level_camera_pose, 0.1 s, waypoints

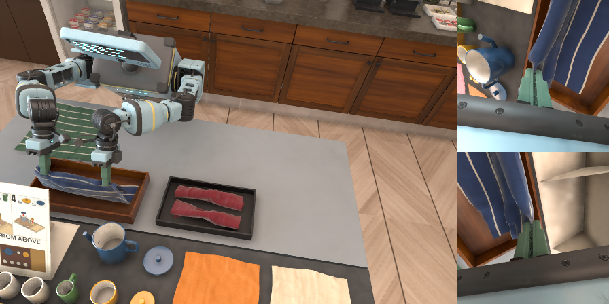R -540 865 675, -6 88 -47, -11 -47 -87, 2. L -333 867 645, -5 89 -45, 11 46 88, 2. Base. Camera 1010, 6 73 68, 100 -9 0
R365716419494588453489453413002 L417717411495589455511546588002 B500500500

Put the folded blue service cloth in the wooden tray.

R365720416493587451489450414000 L417720408494587451511549586000
